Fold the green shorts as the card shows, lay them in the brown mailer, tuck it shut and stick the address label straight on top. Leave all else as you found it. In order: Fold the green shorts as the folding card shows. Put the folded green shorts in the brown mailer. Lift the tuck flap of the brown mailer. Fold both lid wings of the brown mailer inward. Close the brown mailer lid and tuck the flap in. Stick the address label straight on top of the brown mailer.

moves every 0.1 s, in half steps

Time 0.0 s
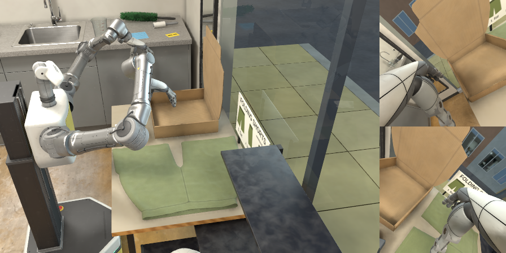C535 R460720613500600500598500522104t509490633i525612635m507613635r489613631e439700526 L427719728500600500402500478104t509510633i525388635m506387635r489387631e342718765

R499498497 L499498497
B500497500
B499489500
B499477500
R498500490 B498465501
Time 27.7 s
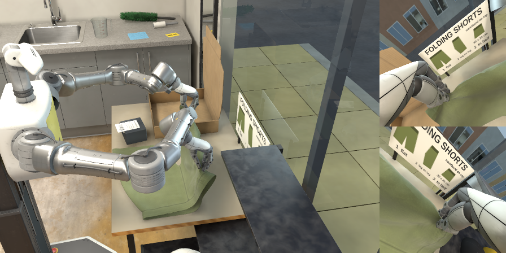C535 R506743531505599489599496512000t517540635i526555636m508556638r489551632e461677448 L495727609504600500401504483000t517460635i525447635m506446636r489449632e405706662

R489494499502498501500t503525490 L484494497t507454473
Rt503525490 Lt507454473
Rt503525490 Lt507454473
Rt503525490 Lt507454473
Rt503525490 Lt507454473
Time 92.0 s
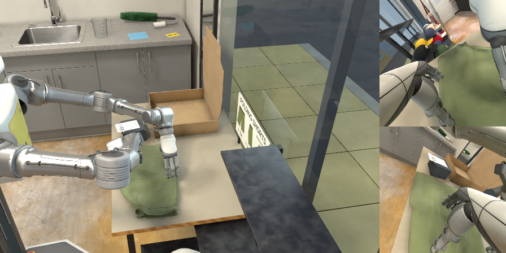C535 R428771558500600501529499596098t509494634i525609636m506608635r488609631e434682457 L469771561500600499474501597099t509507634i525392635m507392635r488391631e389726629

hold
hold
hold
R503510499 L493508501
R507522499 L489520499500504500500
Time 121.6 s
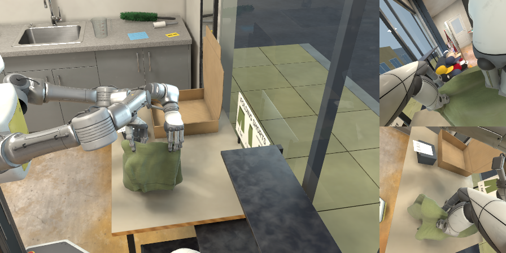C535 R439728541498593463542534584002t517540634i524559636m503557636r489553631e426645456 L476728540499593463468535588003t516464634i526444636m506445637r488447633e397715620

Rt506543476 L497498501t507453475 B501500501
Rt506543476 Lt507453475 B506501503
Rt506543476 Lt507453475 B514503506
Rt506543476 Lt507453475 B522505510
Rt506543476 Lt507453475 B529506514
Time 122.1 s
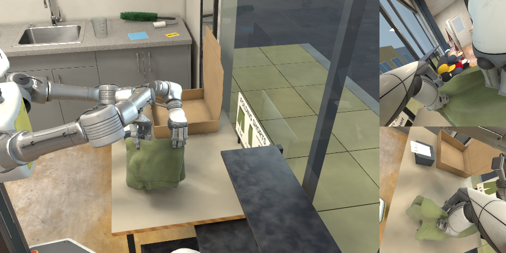C535 R445728546500593463540534585002t517540634i524559636m503557636r489553631e432645460 L482727546500593463466535587003t516464634i526444636m506445637r488447633e400715623

Rt506543476 Lt507453475 B536508517
Rt506543476 Lt507453475 B541509519
Rt506543476 Lt507453475 B545510521
Rt506543476 Lt507453475 B547510523
Rt506543476 Lt507453475 B548511523
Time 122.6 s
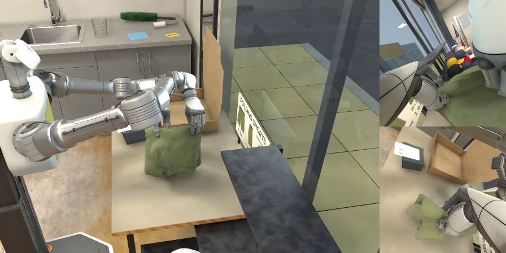C535 R464728568502593463534534588002t517540634i524559636m503557636r489553631e456645480 L501728571502593463460535585003t516464634i526444636m506445637r488447633e413715640

Rt506543476 Lt507453475 B548511523
Rt506543476 Lt507453475 B547510522
Rt506543476 Lt507453475 B544509521
Rt506543476 Lt507453475 B540509519
Rt506543476 Lt507453475 B535508516
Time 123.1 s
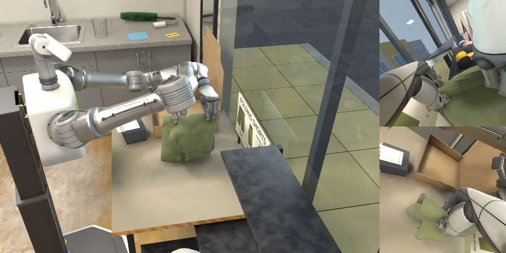C535 R482728591505593463527534590002t517540634i524559636m503557636r489553631e481645503 L518728596505593463454535581003t516464634i526444636m506445637r488447633e425715660

Rt506543476 Lt507453475 B528506513
Rt506543476 Lt507453475 B521504510
Rt506543476 Lt507453475 B513503507
Rt506543476 Lt507453475 B506501503
Rt506543476 Lt507453475
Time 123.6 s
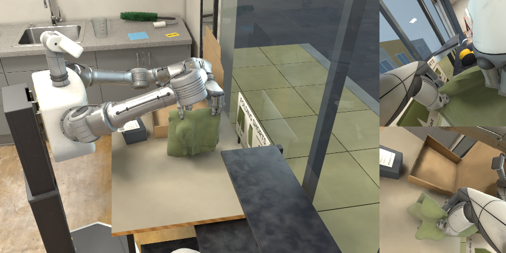C535 R487728599506593463524534591002t517540634i524559636m503557636r489553631e491645513 L523728606506593463451535580003t516464634i526444636m506445637r488447633e429715668

Rt506543476 Lt507453475
Rt506543476 Lt507453475
Rt506543476 Lt507453475
Rt506543476 Lt507453475
Rt506543476 Lt507453475
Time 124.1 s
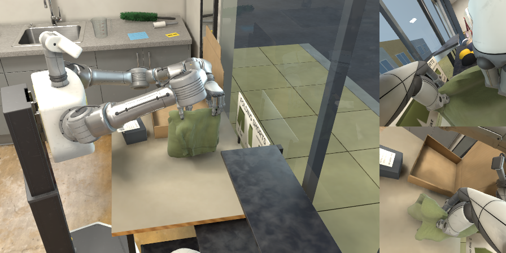C535 R487728599506593463524534591002t517540634i524559636m503557636r489553631e491645513 L524728605506593463451535580003t516464634i526444636m506445637r488447633e430715668

Rt506543476 Lt507453475
Rt506543476 Lt507453475
Rt506543476 Lt507453475
Rt506543476 Lt507453475
Rt506543476 Lt507453475
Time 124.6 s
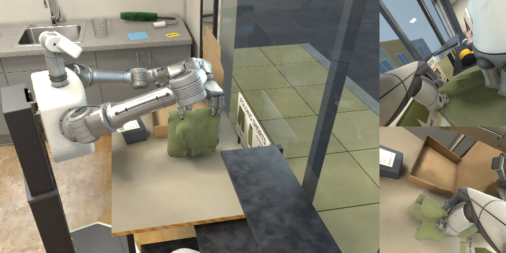C535 R487728599506593463524534591002t517540634i524559636m503557636r489553631e491645513 L523728605506593463451535580003t516464634i526444636m506445637r488447633e430715668

Rt506543476 Lt507453475
Rt506543476 Lt507453475
Rt506543476 Lt507453475
Rt506543476 Lt507453475
Rt506543476 Lt507453475
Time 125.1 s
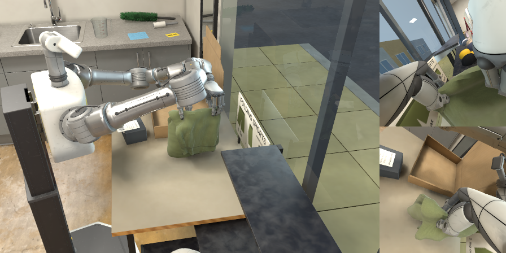C535 R487728599506593463524534591002t517540634i524559636m503557636r489553631e491645513 L523728605506593463451535580003t516464634i526444636m506445637r488447633e430715668

Rt506543476 Lt507453475
Rt506543476 Lt507453475
Rt506543476 Lt507453475
Rt506543476 Lt507453475
Rt506543476 Lt507453475
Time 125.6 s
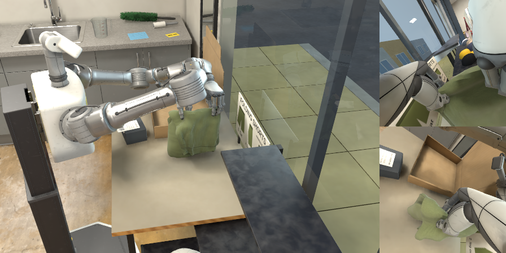C535 R487728599506593463524534591002t517540634i524559636m503557636r489553631e491645513 L523728605506593463451535580003t516464634i526444636m506445637r488447633e430715668

Rt506543476 Lt507453475
Rt506543476 Lt507453475
Rt506543476 Lt507453475
Rt506543476 Lt507453475
Rt506543476 Lt507453475
Rt506543476 Lt507453475
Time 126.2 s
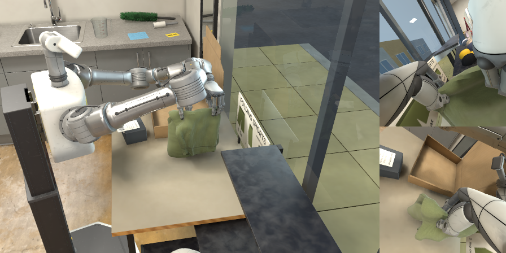C535 R487728599506593463524534591002t517540634i524559636m503557636r489553631e491645513 L523728605506593463451535580003t516464634i526444636m506445637r488447633e430715668

Rt506543476 Lt507453475
Rt506543476 Lt507453475
Rt506543476 Lt507453475
Rt506543476 Lt507453475
Rt506543476 Lt507453475
Rt506543476 Lt507453475
Rt506543476 Lt507453475
Rt506543476 Lt507453475
Rt506543476 Lt507453475
Rt506543476 Lt507453475
Rt506543476 Lt507453475
Rt506543476 L496496500t507453475
R494496499500500496500t506543476 L492492498500500496500t507453475
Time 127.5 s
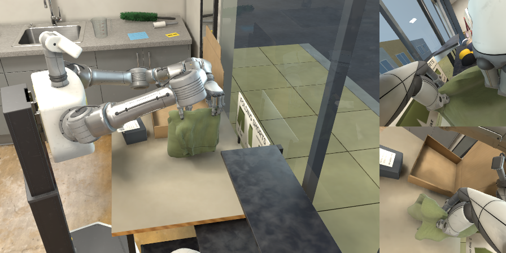C535 R487728599506593463524534591002t517540634i524559636m503557636r489553631e491645513 L523727605507593463452535580003t516464634i526444636m506445637r488447633e430715668

R487494498502500492500t506543476 L486486497502500492500t507453475
R481492497502500487500t506543476 L479478497501500489500t507453475
R478490496503500486500t506543476 L475472497502500487500t507453475
R476490495502500483500t506543476 L475470497503500484500t507453475
R478490496502500483500t506543476 L474468494502500483500t507453475
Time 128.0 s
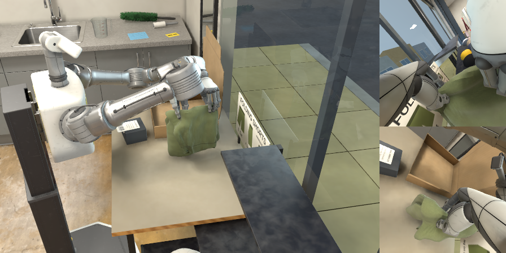C535 R484726598516592465528529591002t517540634i524559636m503557636r489552630e489640514 L519722604517592465455539581003t516464634i526444636m506445637r488447633e426717672

R478492496502500483500t506543476 L474470494501500485500t507453475
R477492497503500486500t506543476 L475472497501500485500t507453475
R479492497503500486500t506543476 L478474496503500486500t507453475
R482492496502500487500t506543476 L480476495502500487500t507453475
R486494497501500489500t506543476 L484482497502502492500t507453475
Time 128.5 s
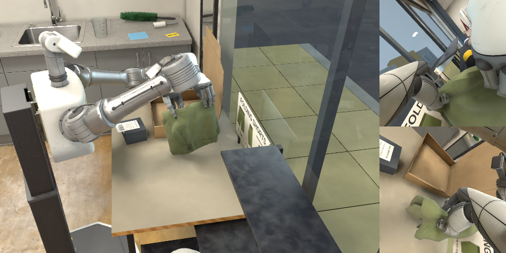C535 R479725597529590467531523592002t517540634i524559636m503557636r489552630e486634518 L514715603530589467461543581003t516464634i526444636m506445637r488447633e422719676

R487494498501500494500t506543476 L488488497501502494500t507453475
Rt506543476 L492492498t507453475
Rt506543476 L496496498t507453475
Rt506543476 Lt507453475
Rt506543476 Lt507453475
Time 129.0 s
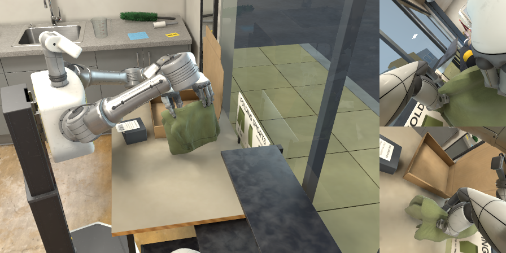C535 R479724597531590468532522592002t517540634i524559636m503557636r489552630e485633519 L513714603531589467463544582003t516464634i526444636m506445637r488447633e421720677

Rt506543476 Lt507453475
R496498498t506543476 Lt507453475
Rt506543476 Lt507453475
Rt506543476 Lt507453475
Rt506543476 Lt507453475
Rt506543476 Lt507453475
Rt506543476 Lt507453475
Rt506543476 Lt507453475
Rt506543476 Lt507453475
Rt506543476 Lt507453475
Rt506543476 Lt507453475
Rt506543476 Lt507453475
Rt506543476 L496498498t507453475
R492500498499498502500t506543476 L494502499501500503500t507453475
R488502497498494504500t506543476 L492508498499500506500t507453475
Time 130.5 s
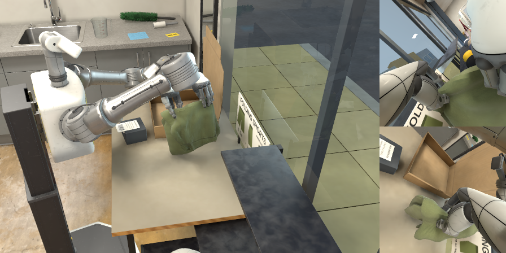C535 R478724597530590468531523592002t517540634i524559636m503557636r489552630e485633518 L513715603531589467462543582003t516464634i526444636m506445637r488447633e421720677

R487502496498490508500t506543476e504506493 L490512497497500510500t507453475
R484502497497490510500t506543476 L488516497499500511500t507453475
R484502497498490513500t506543476 L488516497499500511500t507453475
R484504497498490513500t506543476 L487516498499500511500t507453475
R488502497497490510500t506542476 L490514497497500510500t507453475
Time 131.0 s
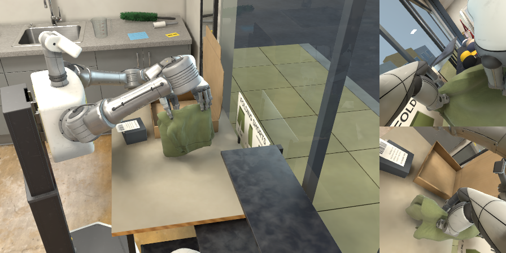C535 R475726596525591468520527594002t517540634i524559636m503557636r489552630e486635516 L510719603522591466458541581003t516464634i526444636m506445637r488447633e420721677

R488500497498492508500t506542476 L490510497498500508500t507453475
R490500497499494506500t506542476 L492506498499500506500t507453475
R492500498t506542476 L494504499500500504500t507453475
R496498500499498502500t506542476 Lt507453475
Rt506542476 Lt507453475
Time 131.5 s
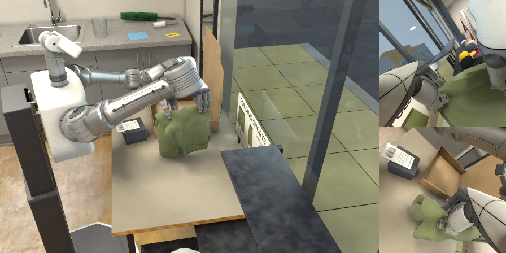C535 R473726596522592468514529595002t517540633i524559636m503557636r489552630e487637514 L509722602518592465456539581003t516464634i526444636m506445637r488447633e420721677

R498498499t506542476 Lt507453475
Rt506542476 Lt507453475
Rt506542476 Lt507453475
Rt506542476 Lt507453475
Rt506542476 Lt507453475 B500501500
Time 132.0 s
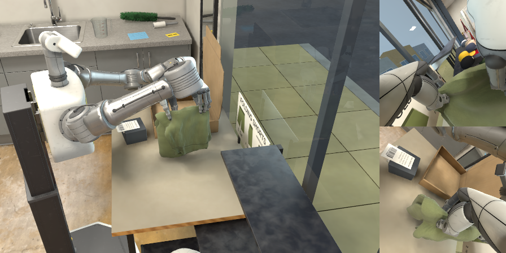C535 R473726596522592468513529595002t517540633i524559636m503557636r489552630e488637514 L509722602518592465456539581003t516464634i526444636m506445637r488447633e420721677

Rt506542476 Lt507453475 B502507500
Rt506542476 Lt507453475 B506519500
R496498505t506542476 Lt507453475 B510532500
Rt506542476 Lt507453475 B513544500
Rt506542476 Lt507453475 B515553500
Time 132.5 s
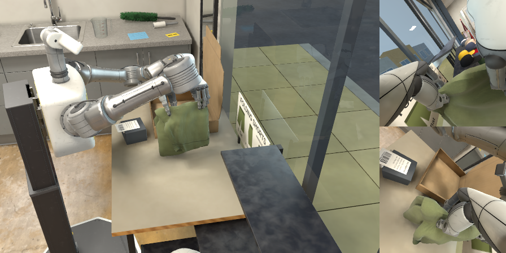C535 R471726608522592469513529595002t517540633i524559636m503557636r489552630e486637527 L507722614518592465456539581003t516464634i526444636m506445637r488447633e418722690

Rt506542476 Lt507453475 B517559500
Rt506542476 Lt507453475 B518560500
Rt506542476 Lt507453475 B517559500
Rt506542476 Lt507453475 B515554500
Rt506542476 Lt507453475 B513545500
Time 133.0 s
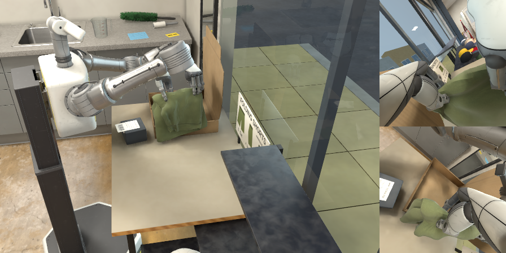C535 R466726640522592468514530595002t517540633i524559636m503557636r489552630e481637558 L502722647518592465456539581003t516464634i526444636m506445637r488447633e413721721

Rt506542476 Lt507453475 B511534500
Rt506542476 Lt507453475 B507522500
Rt506542476 Lt507453475
Rt506542476 Lt507453475
Rt506542476 Lt507453475
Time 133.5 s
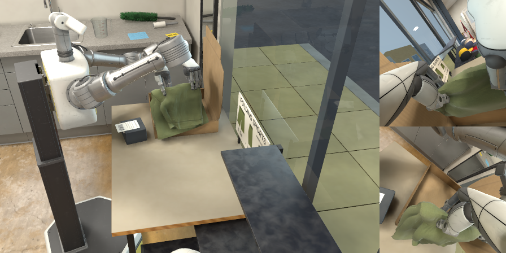C535 R465726650522592468514530595002t517540633i524559636m503557636r489552630e479637568 L501722657518592465456539581003t516464634i526444636m506445637r488447633e412721731

Rt506542476 Lt507453475
Rt506542476 Lt507453475
Rt506542476 Lt507453475
Rt506542476 Lt507453475
Rt506542476 Lt507453475
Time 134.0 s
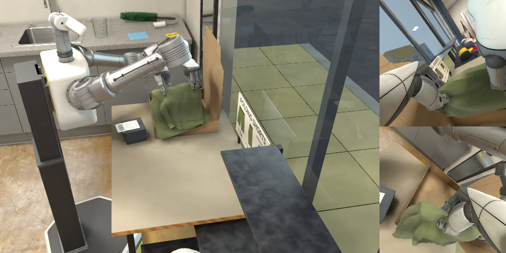C535 R465726651522592468513530595002t517540633i524559636m503557636r489552630e479637569 L501722657518592465456539581003t516464634i526444636m506445637r488447633e412721731

Rt506542476 Lt507453475
Rt506542476 Lt507453475
Rt506542476 Lt507453475
Rt506542476 Lt507453475
Rt506542476 Lt507453475
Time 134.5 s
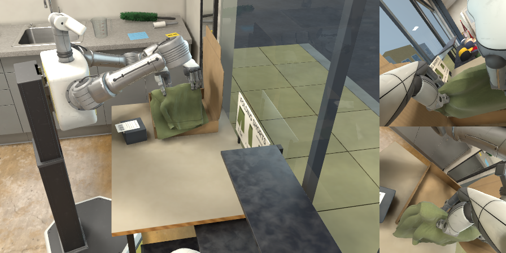C535 R465726650522592468514529595002t517540633i524559636m503557636r489552630e479637569 L501722657518592465456539581003t516464634i526444636m506445637r488447633e412721731

Rt506542476 Lt507453475
R497500501t506542476 L497500501t507453475
R499506506499502502500t506542476 L499508506499500502500t507453475
R502514514500502504500t506542476 L503518513500500504500t507453475
R505522522501504507500t506542476 L504526520499500506500t507453475
R506528528500506509500t506542476 L505532522499500506500t507453475
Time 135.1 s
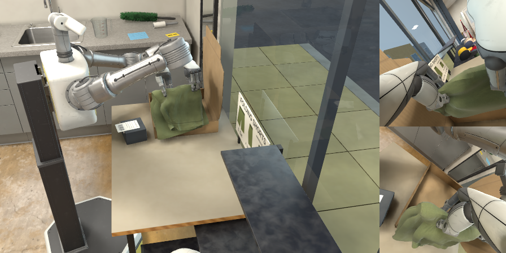C535 R466729653518593468514530594002t517540633i524559636m503557636r489552630e481640571 L501725659515592464456539581003t516464634i526444636m506445637r488447633e411723731

R506528528500506509500t506542476 L506534525499500506500t507453475
R505528527499504506500t506542476 L505532522t507453475
R503528526500502504500t506543476 L504532524500500504500t507453475
R501530525500502504500t506543476 L502532523500500504500t507453475
R502530523500502504500t506542476 L502532523500500504500t507453475
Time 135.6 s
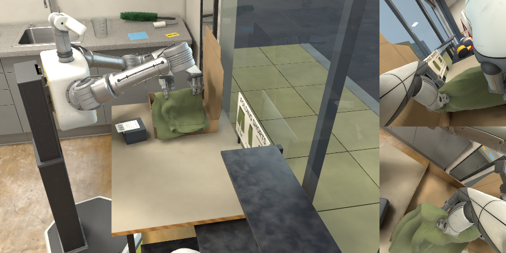C535 R467738660511593466516532593002t517540633i524559636m503557636r489552630e483648579 L503735665511592464454537581003t516464634i526444636m506445637r488447633e410725732

R502530523501502503500t506542476 L504532524500500504500t507453475
R503530526501502503500t506542476 L504532524t507453475
R503530526501502503500t506543476 L502532523501500503500t507453475
R501530525501502503500t506543476 L501534525501500503500t507453475
R502530523501502503500t506542476 L501534525501500503500t507453475
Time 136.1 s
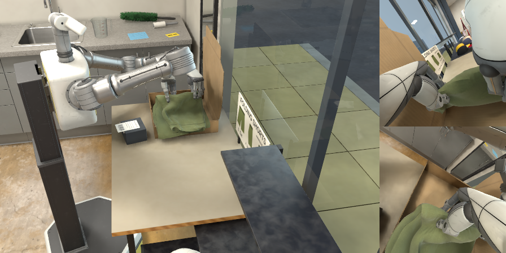C535 R468746667508594466516533593002t517540633i524559636m503557636r489552630e485655586 L504744672508593463453536581003t516464634i526444636m506445637r488447633e408728732

R501530525501502503500t506542476e502526528 L501530525501500503500t507453475
R501528525t506542476 L503528526501500503500t507453475
R500526527t506543476 L502528528t507453475
R502528528t506543476 L501530530t507453475
R502528528t506542476 L501528530500500500500t507453475
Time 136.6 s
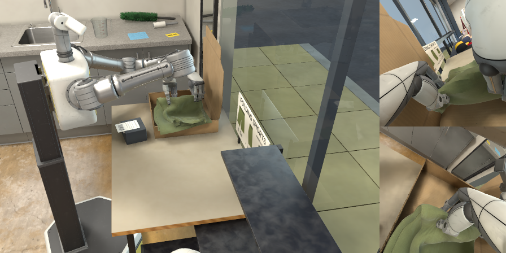C535 R469754675506594466517533593002t517540633i524559636m503557636r489552630e484661594 L505753680506593463453535581003t516464634i526445636m506445637r488447633e407729732

R500528527t506542476 L501528530t507453475
R499526529t506543476 L501528530t507453475
R501524530t506543476 L501526530t507453475
R499524529t506543476 L501524530t507453475
R499524529t506542476 L500524531t507453475
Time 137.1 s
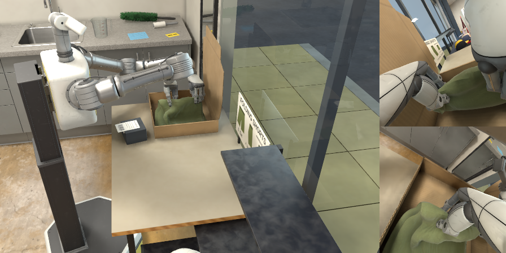C535 R470762683506594466517533593002t517540634i524559636m503557636r489552630e483668601 L505761688506593463453536581003t516464634i526445636m506445637r488447633e406731731

R498524530t506542476 L500524531t507453475
R500522531t506543476 L499524533t507453475
R500522531t506543476 L499522533t507453475
R498522532t506542476 L499522533t507453475
R496522531t506542476 L498520532t507453475
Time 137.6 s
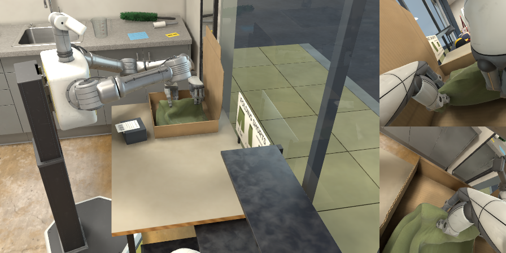C535 R470768691506594466517533593002t517540633i524559636m503557636r489552630e480675610 L506767696506593463453536581003t516464634i526445636m506445637r488447633e406730731

R496520531t506542476 L497520534t507453475
R496520531t506543476 L496520536t507453475
R494518530t506543476 L495520533t507453475
R496516527t506542476 L495516529t507453475
R496512522t506542476 L496512522t507453475
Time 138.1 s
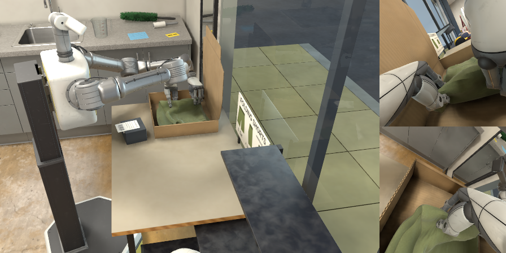C535 R469774701506594465517533593002t517540633i524559636m503557636r489552630e476681617 L505774707506593463453536581003t516464634i526445636m506445637r488447633e407729731

R495508515t506542476 L497508516t507453475
R496504509t506543476 L497504510t507453475
Rt506543476 Lt507453475
Rt506542476 L498498499t507453475
Rt506542476 Lt507453475
Rt506542476 Lt507453475
Rt506543476 Lt507453475
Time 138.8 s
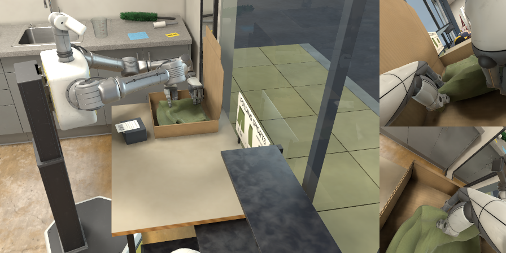C535 R469776703506594466517533593002t517540633i524559636m503557636r489552630e475683620 L505776709506593463453535581003t516464634i526445636m506445637r488446633e408729731

Rt505539480i496476488m503486493r500499499 Lt506457478i493524488m499515491r500500499
R498494499t501519492i499492495m503500497r500505500 L496494500t502477491i497506496m500500496r500491500
R497490501t498491500i500513500m502517500r500523502 L495492502t498505499i500483501m500483500r500481500
R496488503t496479501i500520500m500523500r500527501 L493488505t497517500i501475500m500479499r500474499
R498486504t496476501i500522500m500521500r500523500 L493486505t497521500i499475499m500482498r500478499
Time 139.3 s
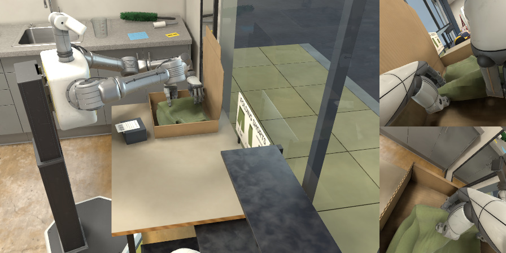C535 R468774704506594466517533593031t515528634i525574636m506576636r489576632e475683620 L504774711506593463453535581029t515472634i526426636m506427636r488424632e407728732

R498484504i500514500m500511500 L493484505t497517500i499485499m500486499r500489499
R498484504t499495500i500505500m500502499 L494484504t499505500i499496499m500493500
R496484503t500501500i500499500 L495484502t500499500i500501500m500497501
R497484501r500499500 L495484502
R497484501 L494484504
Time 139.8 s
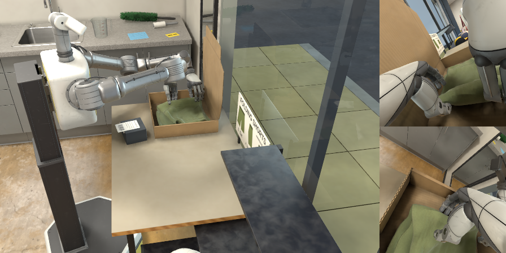C535 R468770706506594466517533593046t514520634i525582635m506582635r489583631e474681621 L503771713506593463453535581046t513481634i525418635m506418636r488417632e406728734

R497484501 L494484504
R497486501 L495484502
R497484501 L497484501
R498484499 L497484501
R498484499 L495484502
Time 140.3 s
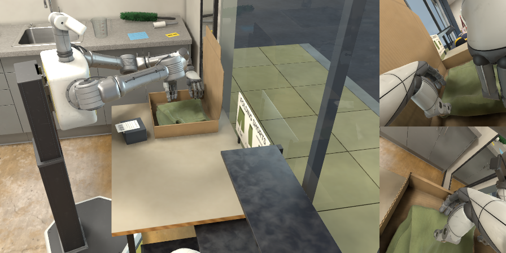C535 R468767706506594466517533593045t514520634i525582635m506582635r489582631e474679621 L502767714506593463453535581046t514480634i525418635m506418636r488417632e406726735

R497484501 L495482502
R496484500 L495482502
R496484500 L496482500
R496484498 L496482500e506486505
R496484498 L496482500
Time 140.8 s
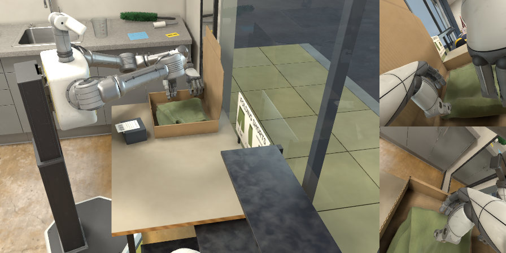C535 R467763707506594466517533593045t514520634i525582635m506582635r489582631e474677621 L502763715506593463453535581046t514480634i525418635m506418636r488417632e404725737

R496484498 L496482500
R496484498 L496484498
R496486498 L496488498
R497490496 L496490498
R497494496
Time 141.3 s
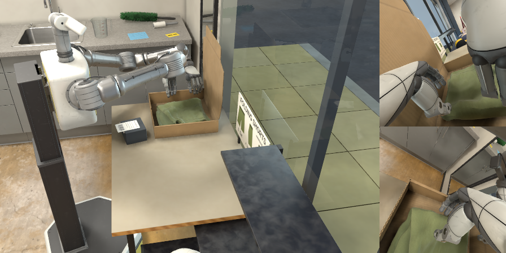C535 R467760707506594466517533593045t514520634i525582635m506582635r489582631e474675621 L501760716506593463453535581046t514480634i525418635m506418636r488417632e404724739

hold
hold
hold
L497496496
hold
R500498496
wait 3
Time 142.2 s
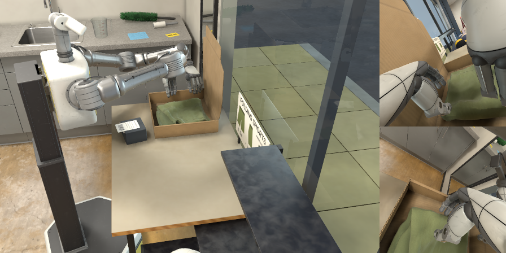C535 R467760707506594466517533593045t514520634i525582635m506582635r489582631e474675621 L501760716506593463453535581046t514480634i525418635m506418636r488417632e404724739

R498490490504504500500e504490493 L496492498502496501500
R497480483509508500500 L491486500504492500500
R497468474512514499500 L486476502506488501500
R495462469515518501500 L483470503508486502500
R497458465515518501500 L485466504509484500500
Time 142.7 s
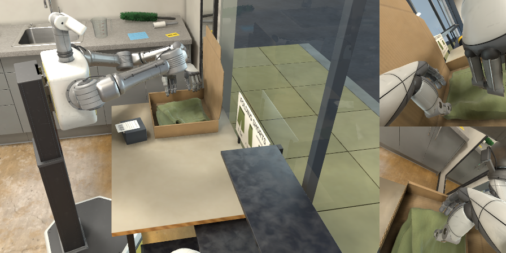C535 R466755703503596473525525593045t514520634i525582635m506582635r489582631e477667614 L499756717508594468446531578046t514480634i525418635m506418636r488417632e398724743

R501458462516518499500 L485466504509484500500
R502460463516518499500 L484466505509484500500
R502458463515518501500 L484466505509484500500
R503458462515518501500 L486464506509482500500
R504458460516518499500 L486462506508482502500
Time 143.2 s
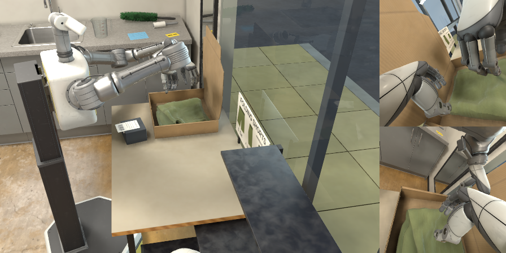C535 R467745696500599487539512591045t514520634i525582635m506582635r489582631e480655601 L496749719512596476436525572046t514480634i525418635m506418636r488417632e390723749

R505458458516518499500 L484462505508484502500
R505458458515518501500 L484462505509484500500
R507458459512518499500 L486462506509484500500
R507458459508518497500 L486460506508484502500
R507456459504518495500 L485460508506484501500
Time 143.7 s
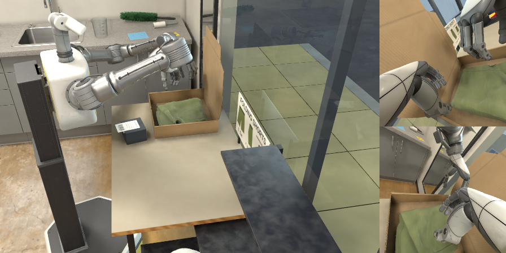C535 R469734685501600501556499583045t514520634i525582635m506582635r489582631e481646588 L492738722513598487424519562046t514480634i525418635m506418636r488417632e384719754

R508458457502518496500e492464467 L485458508504482500500
R510456456502518496500 L485458508502482501500e488478514
R513456455502518496500 L485456508500482500500
R516456454502518496500 L487454509500480500500
R516458454502518496500 L487454509500480500500
